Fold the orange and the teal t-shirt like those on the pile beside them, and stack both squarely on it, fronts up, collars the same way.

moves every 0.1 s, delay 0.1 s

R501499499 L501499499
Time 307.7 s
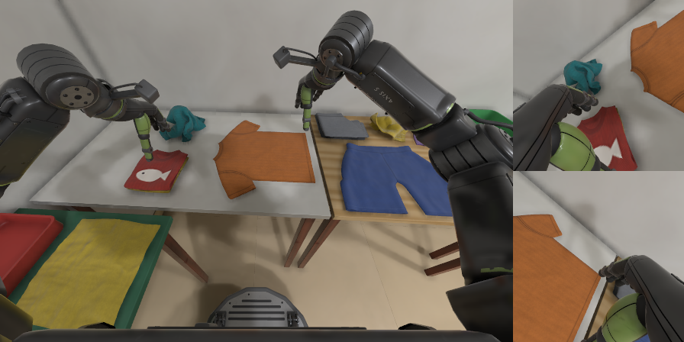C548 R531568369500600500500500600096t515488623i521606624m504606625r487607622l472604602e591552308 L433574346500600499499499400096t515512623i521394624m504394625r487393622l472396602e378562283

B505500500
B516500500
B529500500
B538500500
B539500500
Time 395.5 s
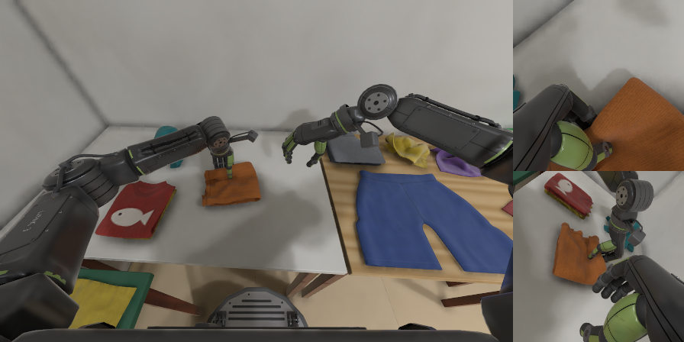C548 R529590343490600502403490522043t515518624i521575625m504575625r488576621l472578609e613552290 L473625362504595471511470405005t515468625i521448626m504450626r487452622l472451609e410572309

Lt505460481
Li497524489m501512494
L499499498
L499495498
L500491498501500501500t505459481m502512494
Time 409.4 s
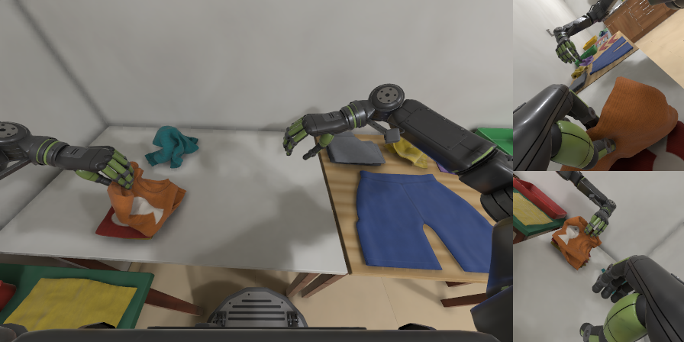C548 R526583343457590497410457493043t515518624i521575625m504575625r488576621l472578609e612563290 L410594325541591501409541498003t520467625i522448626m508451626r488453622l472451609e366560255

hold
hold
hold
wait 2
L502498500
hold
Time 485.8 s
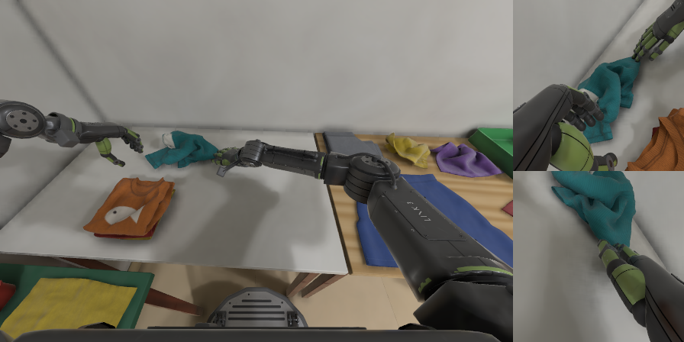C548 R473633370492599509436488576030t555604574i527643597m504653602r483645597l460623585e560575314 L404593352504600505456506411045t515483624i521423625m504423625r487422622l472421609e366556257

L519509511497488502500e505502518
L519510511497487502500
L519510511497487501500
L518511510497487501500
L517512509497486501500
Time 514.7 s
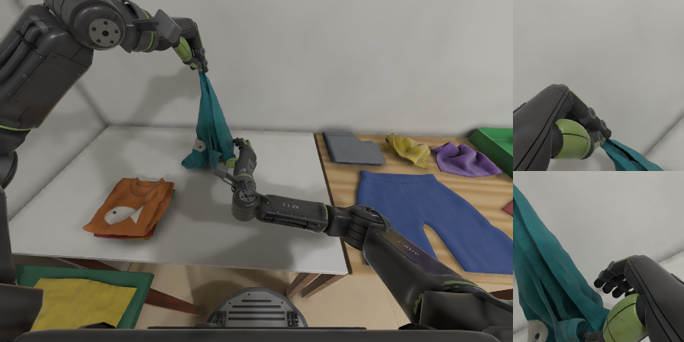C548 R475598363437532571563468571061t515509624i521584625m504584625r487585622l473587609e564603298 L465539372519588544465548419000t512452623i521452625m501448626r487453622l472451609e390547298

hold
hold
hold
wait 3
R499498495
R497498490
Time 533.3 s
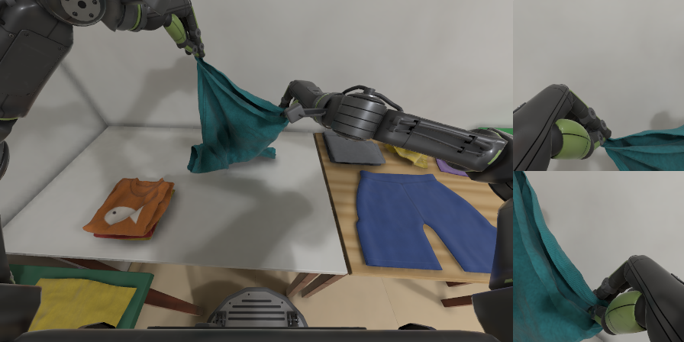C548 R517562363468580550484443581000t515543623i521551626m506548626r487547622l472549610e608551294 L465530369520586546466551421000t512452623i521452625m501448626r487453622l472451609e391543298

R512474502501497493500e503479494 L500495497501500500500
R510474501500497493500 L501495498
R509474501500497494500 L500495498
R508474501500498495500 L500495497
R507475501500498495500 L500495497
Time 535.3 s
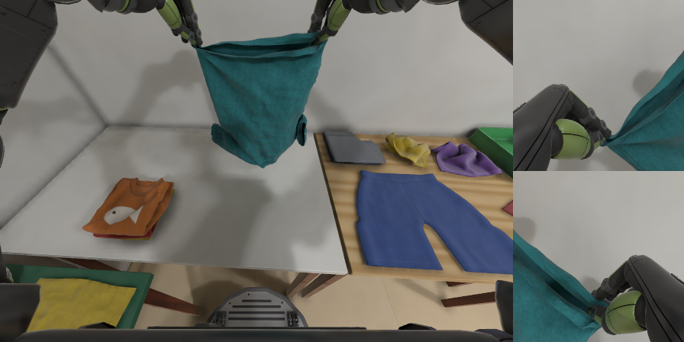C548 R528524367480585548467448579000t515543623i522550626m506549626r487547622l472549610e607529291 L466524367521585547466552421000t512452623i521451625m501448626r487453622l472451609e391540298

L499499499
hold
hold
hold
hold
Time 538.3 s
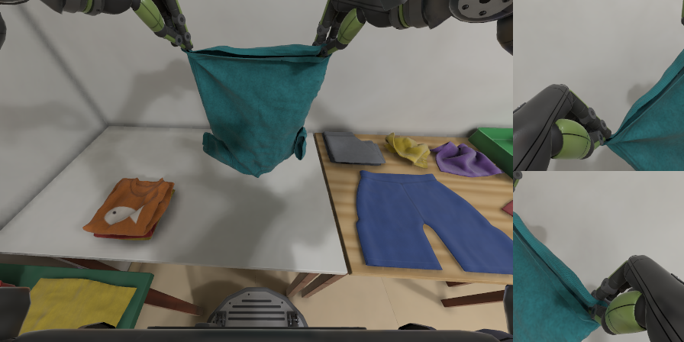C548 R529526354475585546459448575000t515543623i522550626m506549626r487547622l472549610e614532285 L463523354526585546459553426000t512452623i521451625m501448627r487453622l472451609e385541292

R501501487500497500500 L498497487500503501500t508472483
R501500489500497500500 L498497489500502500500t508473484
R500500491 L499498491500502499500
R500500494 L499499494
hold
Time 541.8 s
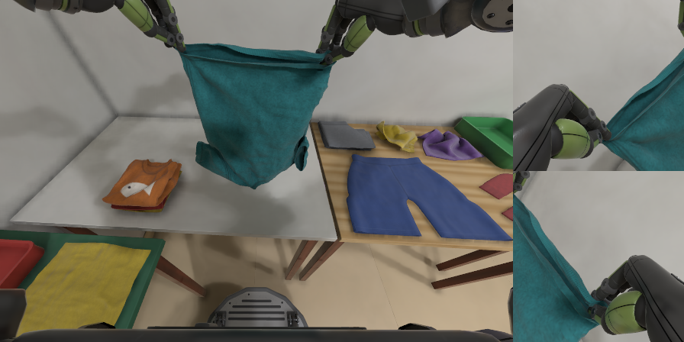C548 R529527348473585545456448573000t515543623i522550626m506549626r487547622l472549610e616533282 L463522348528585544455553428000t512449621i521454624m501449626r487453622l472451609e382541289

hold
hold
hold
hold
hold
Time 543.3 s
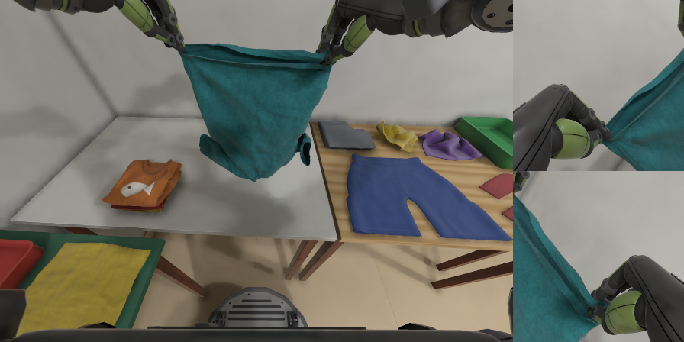C548 R529527348473585545456448573000t515543623i522550626m506549626r487547622l472549610e616533282 L463522348528585544455553428000t512449621i521454624m501449626r487453622l472451609e382541289

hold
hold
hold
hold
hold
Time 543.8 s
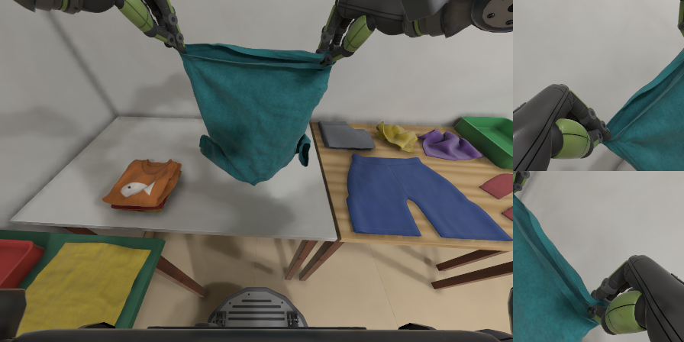C548 R529527348473585545456448573000t515543623i522550626m506549626r487547622l472549610e616533282 L463522348528585544455553428000t512449621i521454624m501449626r487453622l472451609e382541289

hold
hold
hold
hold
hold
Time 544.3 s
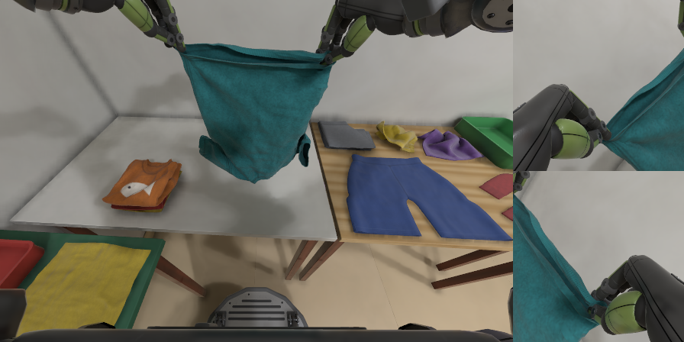C548 R529527348473585545456448573000t515543623i522550626m506549626r487547622l472549610e616533282 L463522348528585544455553428000t512449621i521454624m501449626r487453622l472451609e382541289

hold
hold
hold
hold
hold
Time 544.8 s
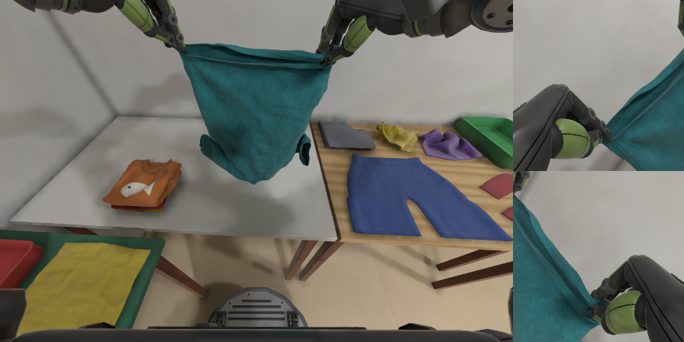C548 R529527348473585545456448573000t515543623i522550626m506549626r487547622l472549610e616533282 L463522348528585544455553428000t512449621i521454624m501449626r487453622l472451609e382541289

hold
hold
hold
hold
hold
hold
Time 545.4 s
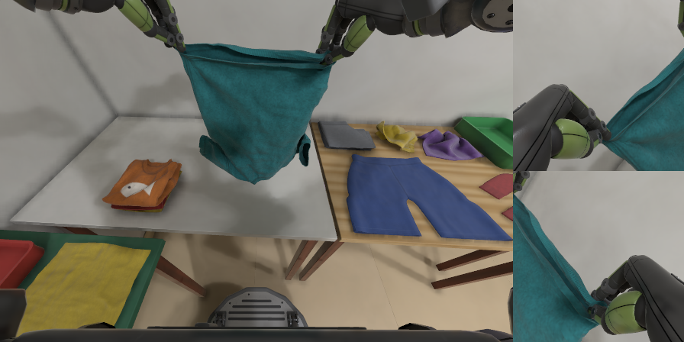C548 R529527348473585545456448573000t515543623i522550626m506549626r487547622l472549610e616533282 L463522348528585544455553428000t512449621i521454624m501449626r487453622l472451609e382541289

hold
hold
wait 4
R500499494 L500499494
R500499490 L500500490
R500499487500499500500 L499499487500501500500
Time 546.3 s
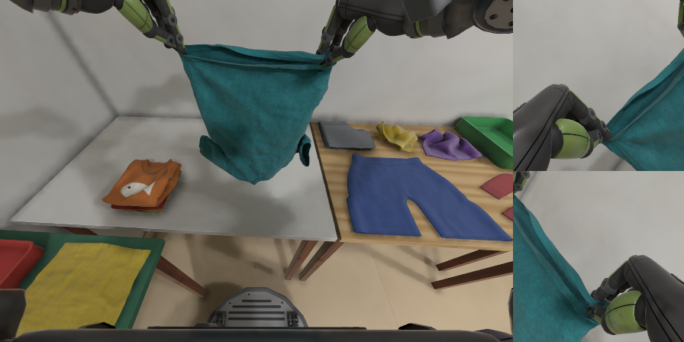C548 R529528347473585545456448573000t515543623i522550626m506549626r487547622l472549610e617533281 L463522347528585544455553428000t512449621i521454624m501449626r487453622l472451609e382541289

R500499485 L499499485
R499499483500499500500 L500500483500501500500
R500499482500499500500 L500500482500501500500
R500499480500499500500 L500499481500501500500
R499500479500498500500 L500499480500502500500
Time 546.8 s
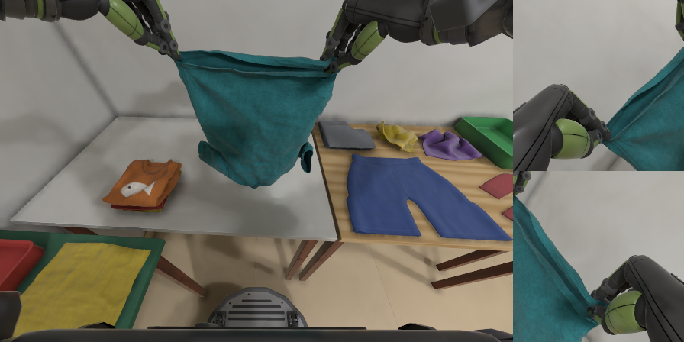C548 R529528338472585544455448572000t515543623i522550626m506549626r487547622l472549610e619534278 L463522339529585544454553428000t512449621i521454624m501449626r487453622l472451609e379541286

R499500479 L500500479
R500500479500499500500 L500501479500501500500
R500499479500499500500 L500500479
R499499479500498500500 L500500479500502501500
R499500480 L500500480
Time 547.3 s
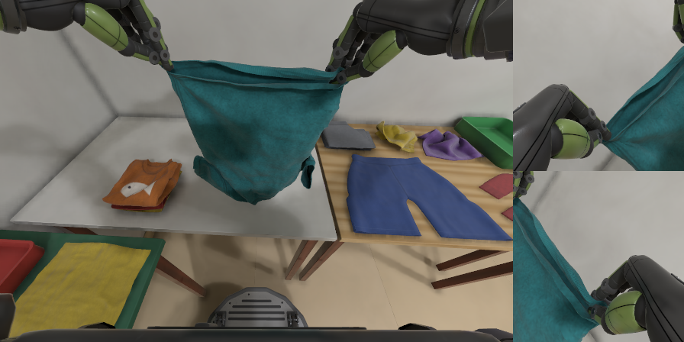C548 R529528328471585544453447571000t515543623i522550626m506549626r487547622l472549610e621534274 L463523328530585544452553430000t512449621i521454624m501449626r487453622l472451609e377541282

R500500482500499500500 L499500482500501500500
R500499483 L500500484
R500499485500499500500e503498492 L500499485500501500500
R500499487e503497492 L500500487
R500501490499499500500 L500501490500501500500
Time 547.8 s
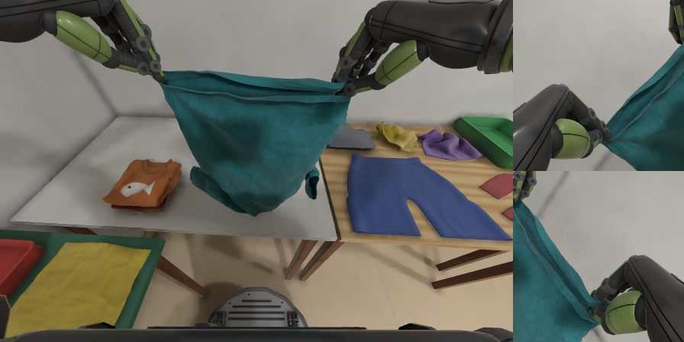C548 R528528319470585543452447570000t515543623i522550626m506549626r487547622l472549610e623534270 L463523319531585543451553431000t512449621i521454624m501449626r487453622l472451609e374540278

R499505498 L500505498
R499511505 L500511506
R500513510 L500514510499500500500
R501514511 L500514511
R501514511 L500514512
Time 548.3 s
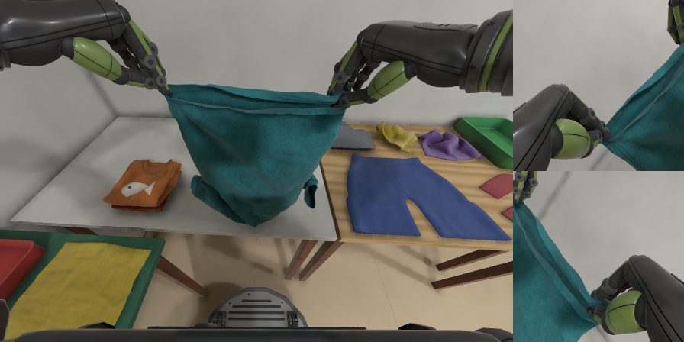C548 R528533320470585542451448570000t515543623i522550626m506549626r487547622l472549610e624535269 L463528320531585542450552431000t512449621i521454624m501449626r487453622l472451609e373543276

R500514512500500499500 L500514513500500501500
R500514514499500499500 L500515515499499501500
R500514515 L500515516
R500515516499501499500 L500515517499500501500
R500515516 L500516518499500501500e500506501
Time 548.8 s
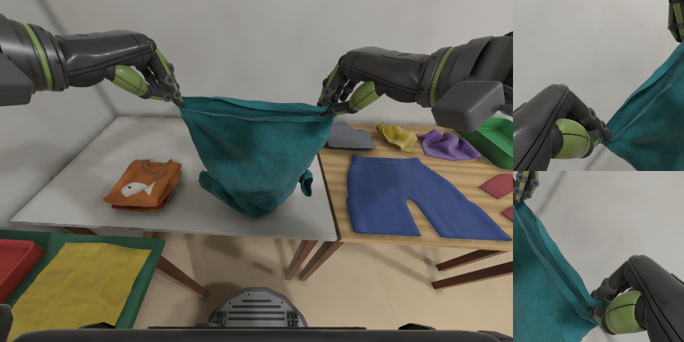C548 R528542327471586541451449571000t515543623i522550626m506549626r487547622l472549610e624539270 L463537329530586541450551430000t512449621i521454624m501449626r487453622l472451609e373548276

R500515517 L500517518499499501500
R500516518499500499500 L500516518
R500517518499501499500 L501517519499499501500
R501517519499501499500 L500518520
R501518519499501499500e496504507 L500518520499499501500
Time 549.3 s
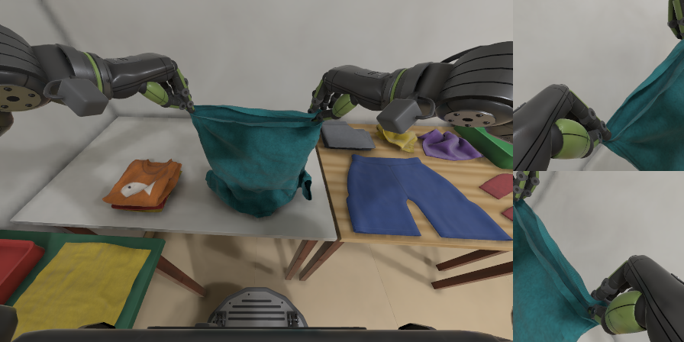C548 R528551338473588540451452573000t515543623i522550626m506549626r487547622l472549610e623543274 L463547339527588539450548428000t512449621i521454624m501449626r487453622l472451609e374551278

R500518519498501499500e496503508 L500518520498499501500
R500518519498501499500 L500519521498499501500
R500518520498501498500 L500519521498499502500
R500519520498501498500 L501520521498499502500
R500519520498501499500 L500519522498499501500
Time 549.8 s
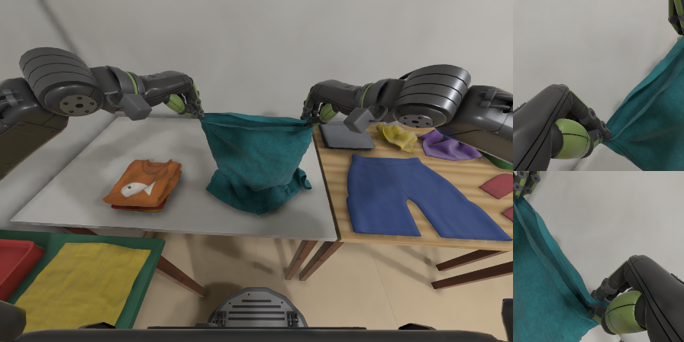C548 R528562349476590537451456575000t515543623i522550626m506549626r487547622l472549610e620546279 L463558351524590536450544426000t512449621i521454624m501449626r487453622l472451609e377556283

R500519520498501499500 L500520522497499502500
R500519521498501498500 L500520521498499502500
R500519521498501498500 L501520521498498501500
R500519521498501498500 L500521522498498502500
R501520521498501498500 L500521522498499502500
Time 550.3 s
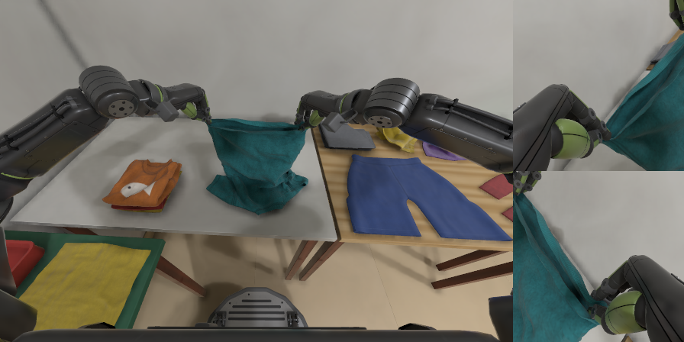C548 R528573361479592533451461578000t515543623i522550626m506549626r487547622l472549610e616549286 L463570364521592532450538422000t512449621i521454624m501449626r487453622l472451609e381561288

R500518519498501499500e491502509 L501519521498499501500
R500511511e495501506 L500510512499499501500
Le501497502
L500499498
hold
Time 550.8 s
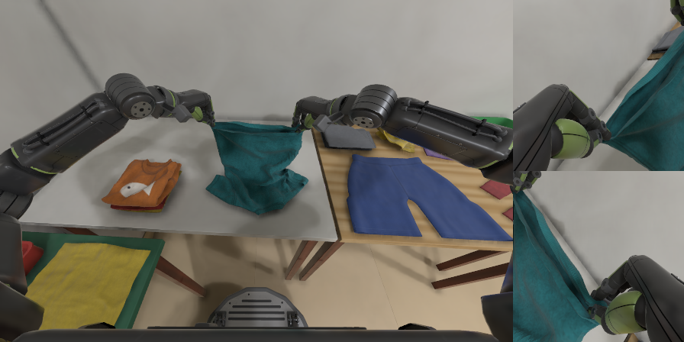C548 R529580367481593531452464580000t515543623i522550626m506549626r487547622l472549610e613551289 L463577371519594530450535421000t512448621i521454624m501449626r487453622l472451609e385562292

L500499499
hold
hold
hold
hold
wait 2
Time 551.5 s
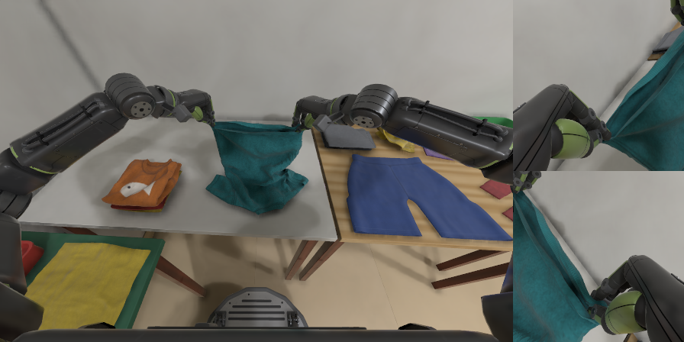C548 R529579367481593531452464580000t515543623i522550626m506549626r487547622l472549610e613551290 L463577371519594530450535421000t512448621i521454624m501449626r487453622l472451609e385562292

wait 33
R500508509499500499500 L500508509499500500500
R500517518497501498500 L501518519498499501500
R500521521497501498500 L501523523497499502500
R500520521497501498500 L500521522497499502500
R500520519497501498500 L500520520498499502500
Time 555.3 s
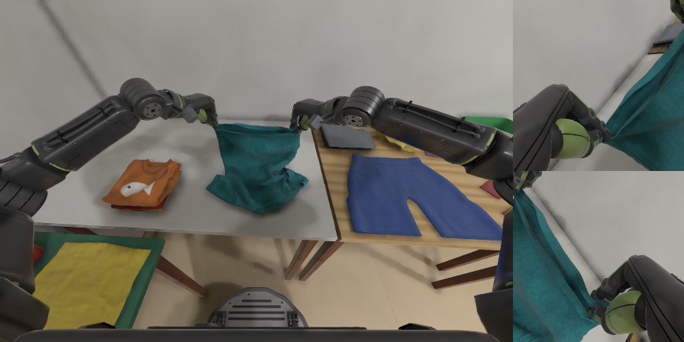C548 R529586374483595528451467581000t515543623i522550626m506549626r487547622l472549610e609553294 L463584378517595527450532419000t512448621i521454624m501449626r487453622l472451609e389564295

R500519518498501499500 L500520519498498502500
R500518518498502499500 L500519519498498502500
R500519518498502498500 L500519520498499501500
R500518518498501498500e485504511 L500520519497499501500
R500518518498501498500e484503511 L500519518497499502500
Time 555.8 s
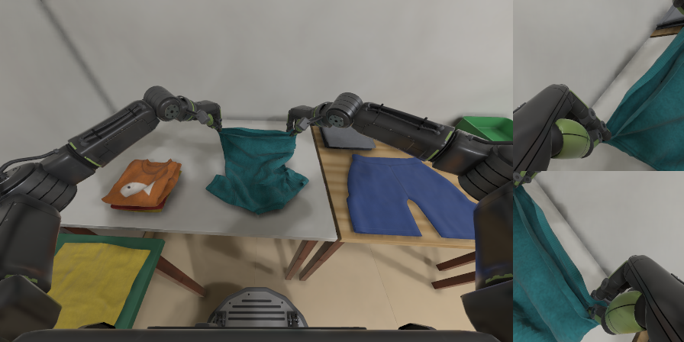C548 R529597385487596523453473584000t515543623i522551626m506549626r487547622l472549610e602557300 L463595389514596522451526417000t512448621i521454624m501449626r487453622l472451609e396568301

R500517517498501499500e484504511 L500517518498499502500
R501518516498501499500 L500518517499499501500
R501515516498501498500 L500517517499499501500
R500514515498501498500 L501516516498499501500
R500515514 L501516515498499501500
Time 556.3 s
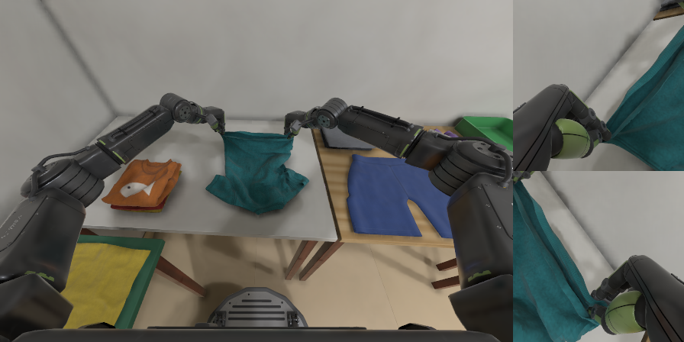C548 R529608395490598518454479586000t515543623i522551626m506549626r487547622l472549610e593559305 L463607399511598518452521415000t512448621i521454624m501449626r487453622l472451609e406570306

R500515514499500499500 L500515515499499501500
R500514514498500499500 L500514514499500501500
R500513513 L500514513499500501500
R500513511499500499500 L500513513
R500512510 L500512512500500501500
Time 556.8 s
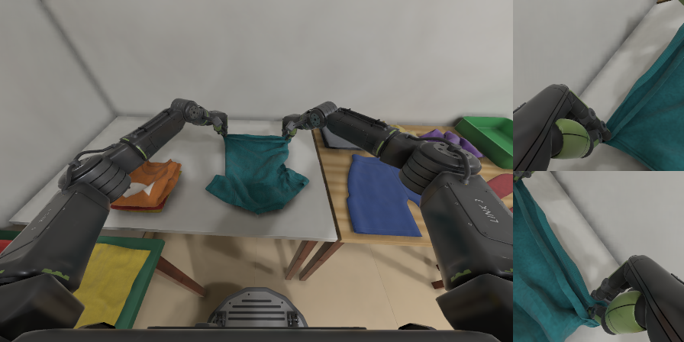C548 R529616403491599515454483587000t515543623i522551626m506549626r487547622l472549610e583564310 L464616407509599514452517414000t512448621i521454624m501449626r487453622l472451609e417572311

R500510510499500499500 L500512510499500501500
R500510509 L500510509499500501500
R500505505 L500505505
hold
L499498498501499501500
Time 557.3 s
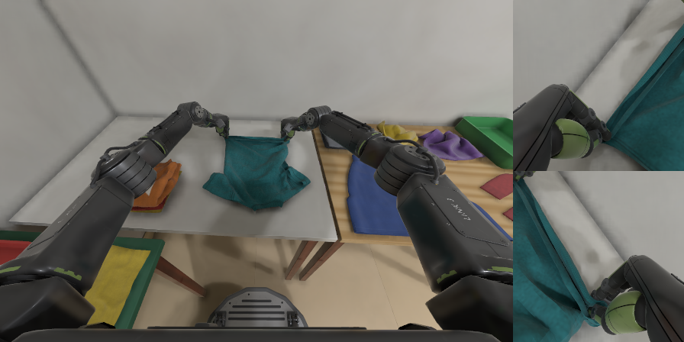C548 R529623408493599513453485587000t515543623i522551626m506549626r487547622l472549610e574567312 L464622413508599513451515414000t512448621i521454624m501449626r487453622l472451609e429571314

hold
hold
hold
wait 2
R500498497 L500498497
hold
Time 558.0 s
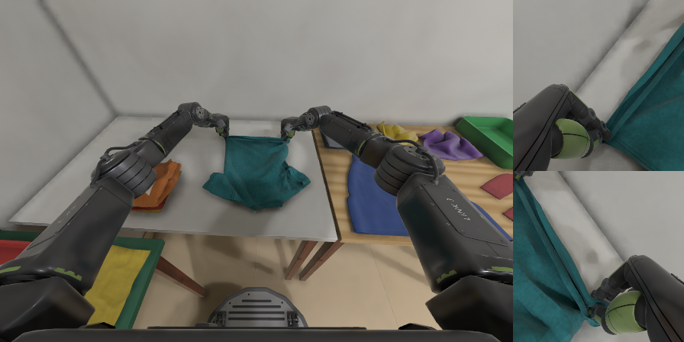C548 R529622408493599513453485587000t515544623i522551626m506549626r487547622l472549610e574567312 L464622413507599513452515414000t512448621i521455624m501449626r487453622l472451609e429572314

hold
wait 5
Rt505532482
L500498497
R500499497 L500498496 B501500500
R499499495 L500499495 B503500500
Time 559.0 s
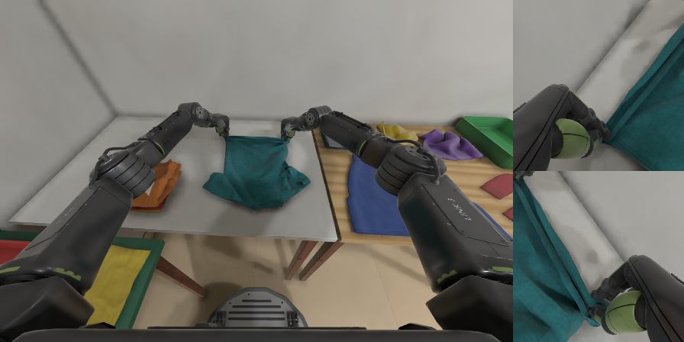C548 R529622408493599513453485587000t515544623i522551626m506549626r487547622l472549610e575567312 L464622413507599513452515414000t512448621i521455624m501449626r487453622l472451609e428572314

R499499493 L500499493 B505500500
R500498491 L499499491 B508500500
R501498489 L499499489 B510500500
R500499488 L500499488 B511500500
R500499487 L500499487 B512500500
